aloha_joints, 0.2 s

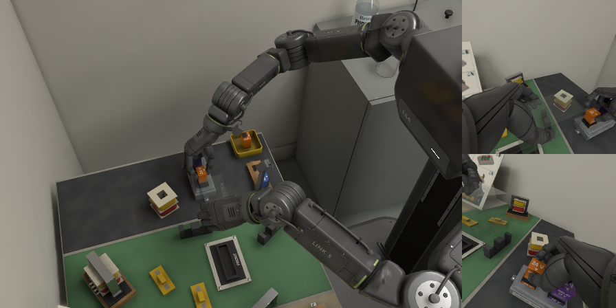R joints 47 45 -48 97 -130 59 -130, 599 -176 74, 3 37 -93, 100 -3 2, 16, tips 14 26 104, 20 55 105, 6 55 105, -9 35 47, -18 35 43. L joints 70 29 -70 93 54 -53 75, 602 -18 158, -2 -60 -80, -100 3 0, 48, tips 12 -9 104, 17 -69 105, 3 -69 105, -11 -70 102, -24 -69 92. Torso joints 730. Base. Camera 750 526 1048, -19 -59 -78, -95 32 -1
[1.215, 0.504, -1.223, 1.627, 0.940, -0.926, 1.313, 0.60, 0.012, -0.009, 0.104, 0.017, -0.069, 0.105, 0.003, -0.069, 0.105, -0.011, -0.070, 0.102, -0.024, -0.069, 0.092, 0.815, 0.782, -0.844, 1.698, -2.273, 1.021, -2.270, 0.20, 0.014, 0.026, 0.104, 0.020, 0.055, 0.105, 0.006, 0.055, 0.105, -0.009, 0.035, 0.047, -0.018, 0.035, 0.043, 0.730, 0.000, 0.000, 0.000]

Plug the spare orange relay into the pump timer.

[1.217, 0.501, -1.223, 1.621, 0.944, -0.926, 1.310, 0.41, 0.013, -0.049, 0.092, 0.017, -0.047, 0.100, 0.003, -0.059, 0.103, -0.011, -0.065, 0.102, -0.023, -0.066, 0.092, 0.810, 0.778, -0.850, 1.686, -2.276, 1.015, -2.274, 0.01, 0.015, 0.049, 0.094, 0.018, 0.041, 0.100, 0.005, 0.042, 0.099, -0.009, 0.035, 0.047, -0.018, 0.034, 0.043, 0.729, 0.000, 0.000, 0.000]
